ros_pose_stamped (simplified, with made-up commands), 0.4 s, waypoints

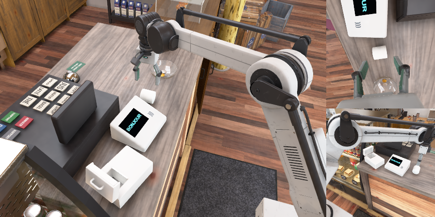R 680 -480 120, 0 0 -100, 100 -2 0, 77. Camera 415 350 820, 16 -69 -70, -96 -27 5
pose: {position: {x: 0.6800, y: -0.4799, z: 0.1204}, orientation: {x: -0.715, y: -0.699, z: -0.001, w: 0.002}}
gripper: {position: 0.0769}

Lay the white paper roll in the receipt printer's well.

pose: {position: {x: 0.6785, y: -0.4813, z: 0.0555}, orientation: {x: -0.715, y: -0.699, z: -0.001, w: 0.002}}
